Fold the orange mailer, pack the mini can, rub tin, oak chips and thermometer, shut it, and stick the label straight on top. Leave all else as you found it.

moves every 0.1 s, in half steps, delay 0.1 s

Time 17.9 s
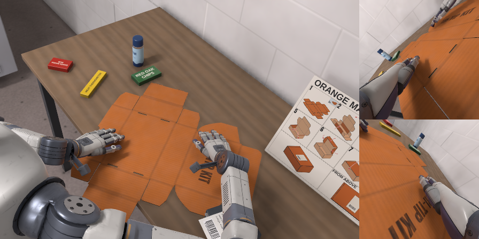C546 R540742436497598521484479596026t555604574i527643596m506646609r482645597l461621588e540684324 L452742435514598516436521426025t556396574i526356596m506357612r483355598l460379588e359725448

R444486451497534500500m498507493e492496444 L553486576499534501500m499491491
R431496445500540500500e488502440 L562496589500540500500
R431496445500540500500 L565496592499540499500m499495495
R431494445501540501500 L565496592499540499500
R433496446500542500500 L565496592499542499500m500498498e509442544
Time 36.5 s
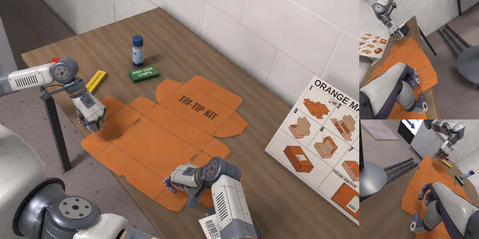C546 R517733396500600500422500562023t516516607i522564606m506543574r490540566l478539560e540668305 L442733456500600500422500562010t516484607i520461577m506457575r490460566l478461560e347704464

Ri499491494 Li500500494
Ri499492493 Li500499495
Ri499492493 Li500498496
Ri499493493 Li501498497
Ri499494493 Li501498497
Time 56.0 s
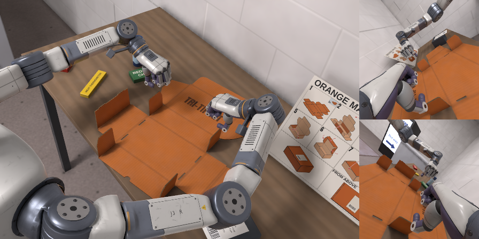C546 R540709451473594521426466558012t516516607i521542563m506543574r490540566l478539560e537680358 L498709485527594479426534558012t516484607i521458564m506457575r490460566l478461559e402679468

hold
hold
Li500501500
Lt501502504i499506512m500500504r500500501
Lt503509512i500500540m499497520r500503512l501502505
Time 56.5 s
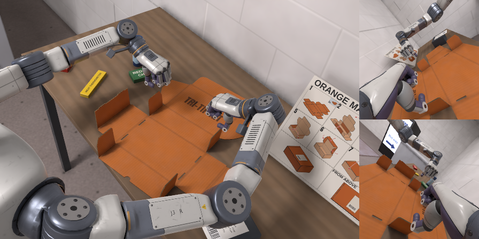C546 R540709452473594521426466558012t516516607i521542563m506543574r490540566l478539560e537680359 L498709485527594479426534558011t516484607i521458564m506457575r490460566l478461559e402679468

Lt501518516i501470559m498475542r498488541l501500525
Lt500525512i500438549m498452544r497454554l497477546
Lt499520505i500441523m499442530r497435542l492442540
Lt498511500i501461500m500459510r499445516l492437518
Li500484496m500479501l496459499
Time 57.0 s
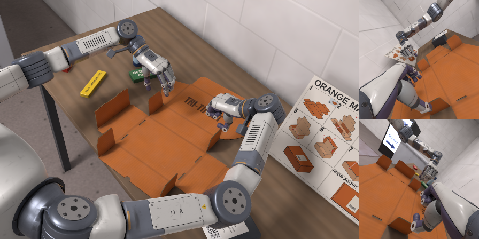C546 R540709452473594521426466558012t516516607i521542563m506543574r490540566l478539560e537680359 L498709485526594479426534558081t517509624i521410628m504415624r487423622l476441606e402679468

Lr500489498l500483494
R501500493499500499500 L498500493501500501500t499495501i500501499m500506499r500504499l501510504
R510504463495500493500 L495500458509500511500t499489501i500512501m500511500r500511500l501507503
R520508426491500486500e522490428 L492504417516500521500t499486501i500514501m500512500l500508504e457508517
R527510400487500482500 L488504386521500525500t500487500i500512500m500513500r500512500l500505501e457498520
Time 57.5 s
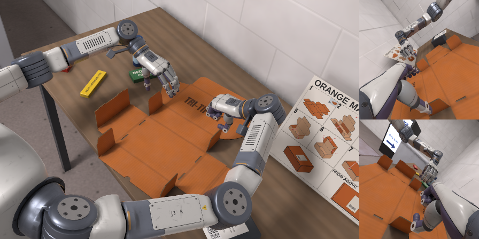C546 R540709450474595520426467558012t516516607i521542563m506543574r490540566l478539560e538680357 L497709483524595481425531559091t515507624i521401625m504401625r487401622l472407608e401680468

R527510394485500481500 L488506383522500526500t500495500i501500500m500501500r500505500l500502501
R527514397484500482500 L490514396518500525500t500491500i500504500m500504500r500507500l500503501
R527514403485500484500 L492528417514500521500t500496500i500503500m500504500
R529516404485500484500 L495548446509500514500t500488500i500506500m500505500
R524516408487498485500 L497566473t500500499i500502500m500504500
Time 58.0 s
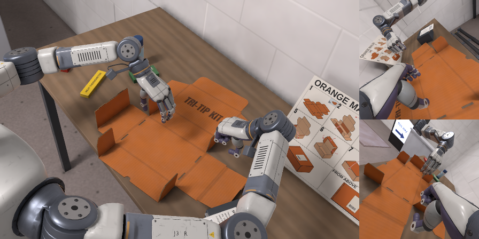C546 R548713424489599509422486561012t516516607i521542563m506543574r490540566l478539560e543677335 L494713458504600497421505562065t515492625i521412626m504411625r487413622l472411609e395679471

R520526426488498486500 L498578493t500490500i500505500m500503500
R513538447491500489500 L500578500t500505500i500500499m500501500
R509554470 L500566503t500504500i500499500
R505562486 L500548500e500518494
R501566496 L500534500i500499500
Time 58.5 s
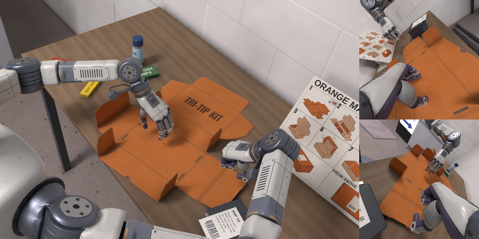C546 R552720408500600500421500562012t516516607i521542563m506543574r490540566l478539560e542676322 L494730455501600499421502562059t515489624i521416625m504415625r487414622l472412609e395687468

R500564500 L500528500
R499544501 L500526500
L500522500
L493514505
L486514509
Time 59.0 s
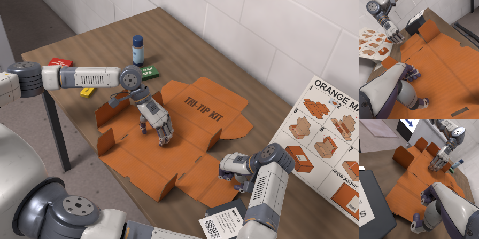C546 R552732407500600500421500562012t516516607i521542563m506543574r490540566l478539560e541679322 L494736455501600499421502562063t515493624i521415625m504415625r487414622l472412609e395689467

L479514516
L478514521t501502501
L474514522t501506501
L474514522t500509501
L479514516t500513501
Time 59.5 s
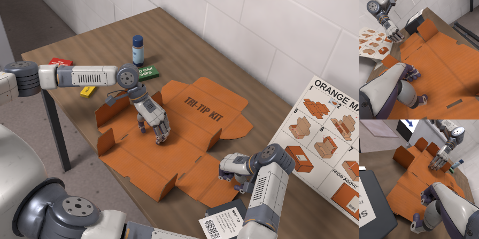C546 R553732407500600500421499562012t516516607i521542563m506543574r490540566l478539560e541680322 L491736457501600499422501562053t515483624i521415625m504415625r487414622l472412609e392689469

L488514510t500515501
Lt500516500
Lt500516500
Lt500514499
Lt500512499
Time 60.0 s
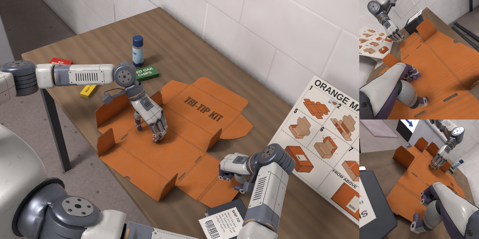C546 R553732407500600500421499562012t516516607i521542563m506543574r490540566l478539560e541679322 L489736459501600500422501562060t515490625i521415625m504415625r487414622l472412609e390689469

Lt500510499
R502502504
Lt500498500i500502500m500501500
Lt500487500i500506500m500503500
Lt501477499i500510499m500506499
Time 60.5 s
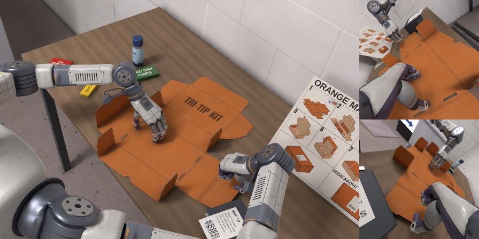C546 R553732407500600500421500562012t516516607i521542563m506543574r490540566l478539560e541680322 L488736459501600500422501562068t515498624i521415625m504414625r487414622l472412609e390689469

Lt501474498i500510499
Lt500480499i500504500m500503500
R510506493 Lt500502500i500491501m500495501
R523514481502500504500e500494489 Lt499509501
R527518476503500506500 Lt499511500i500491500
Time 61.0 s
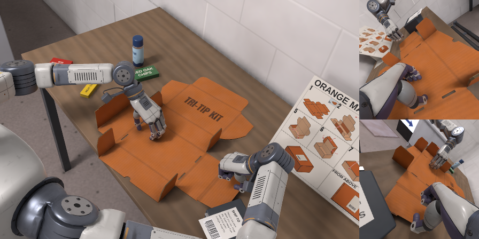C546 R553732407500600500421500562012t516516607i521542563m506543574r490540566l478539560e541680322 L488736460501600500421501562048t515484624i521423625m504419625r487414622l472412609e390689469

R518512487 Lt500510501i500495500
Lt500509500i500499500
R500500503
L500502503500500500500t500509500
L500502503
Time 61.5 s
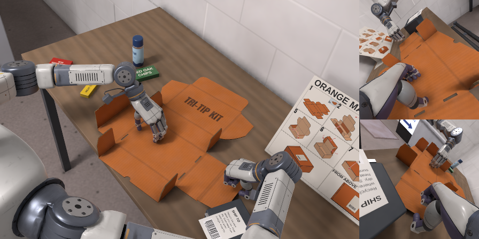C546 R556734404497600502421497562012t516516607i521542563m506543574r490540566l478539560e541679320 L489736459501600500422501562060t515489624i521414625m504414625r487414622l472412609e390689469

Lt500508500
Lt500498500
Lt500495500
R501504499 Lt500498500i500497500m499496500r500496500l500497499
R506516497503500503500 L499506501
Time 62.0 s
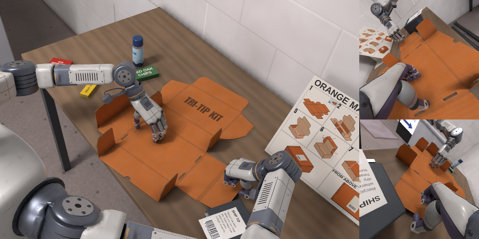C546 R556734404497600502421497562012t516516607i521542563m506543574r490540566l478539560e541679321 L488736459501600500422501562067t515496624i521414625m504414625r487414622l472412609e390689469

R510528495506500505500 L499510501i500497500m499495500
R506534497506500508500 Lm500499500
R500528503505500507500 Lt501500500
R491516510505500507500
R486504515506500505500
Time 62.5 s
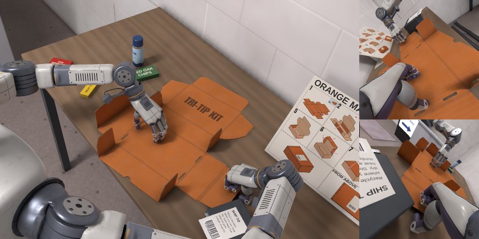C546 R557740403493600505422491561012t516516607i521542563m506543574r490540566l478539560e541682321 L488736459501600500421501562070t515496624i521411625m504410625r487410622l472409608e390689469

R481498515506500508500
R484494515507500510500
R488486510510500512500 Lm501501500
R493480507513500515500
R496472504513500518500
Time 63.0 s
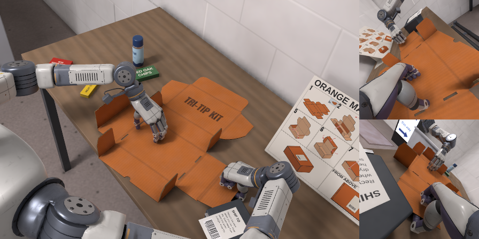C546 R553739407486598511422482561012t516516607i521542563m506543574r490540566l478539560e540684322 L488736459501600500422501562070t515496624i521411625m504410625r487410622l472409608e390689469

R496468504513500518500
R496462504512500516500
R493460507511500515500 Lt500499500m500500501
R489458509509500514500
R488462510509500511500
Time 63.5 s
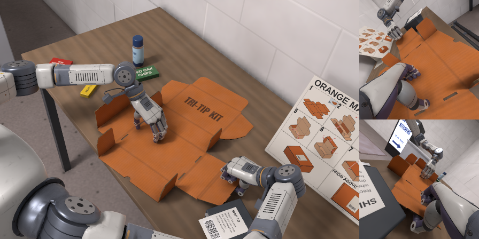C546 R551731408473594522426465558012t516516607i521542563m506543574r490540566l478539560e540684321 L488736459501600500421501562070t515496624i521411625m504411625r487410622l472409608e390689469

R493476507
hold
R500500503 Lm499501500
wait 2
Lt501499501
hold
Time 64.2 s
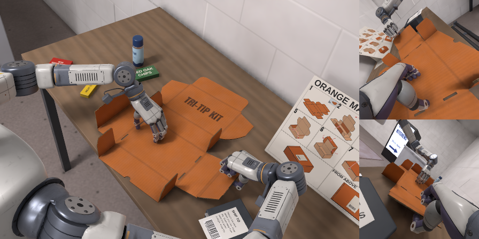C546 R549725410468591526428459556012t516516607i521542563m506543574r490540566l478539560e540684320 L488736459501600500422501562070t515496624i521411625m504411625r487410622l472409608e390690469

R501502499
hold
Lt501500500
Lt500497500i500502500m500501500
Lt500493500i500504500m500502500
Lt501490500i500506500m500503500
R493490507506500508500e500494497 Lt500491500i500503500m500502500
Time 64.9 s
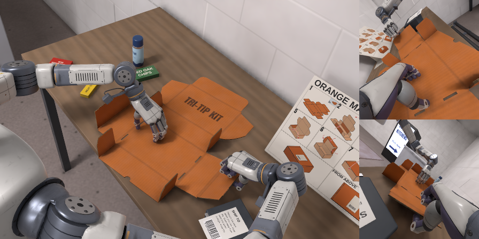C546 R549725409468591525428459556012t516516607i521542563m506543574r490540566l478539560e540684320 L488736459501600500422501562068t515495625i521414625m504411625r487410622l472409608e390689469

R484476515513502518500e500502500 Lt500494500i500500501
R475466521519502526500e497510500 Lt500496500i500498500m501500500
R470466524521500527500 Lt500498500
R464472530522500529500 Lt500499500i500497500m500499500
R460482534521500527500e488540510 Lt501500500i500497500
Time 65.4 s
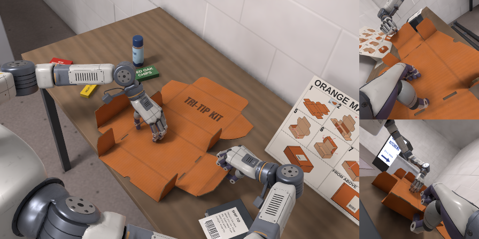C546 R544719413454581537437441550012t516516607i521542563m506543574r490540566l478539560e540685320 L488736459501600500421501562065t515493624i521414626m504412625r487410622l472409608e390689469

R456498536517500523500e482550513 L500510500
R454512539511500515500e481552518 Lm500499500
R452530540502500504500e484540518 Lt500499500
R456544536495500493500
R466554528488500484500i500500501 Lt500499500
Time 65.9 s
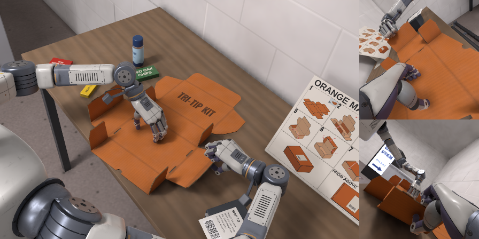C546 R534719421445571544444430545014t516514608i521542563m506543574r490541566l478539560e536695323 L488736459501600500422501562069t515496624i521412626m504412625r487410622l472409608e390689469

R474556522482500478500
R481550518478500474500
R485546513475498471500
R488540510473498470500
R490542507473500467500
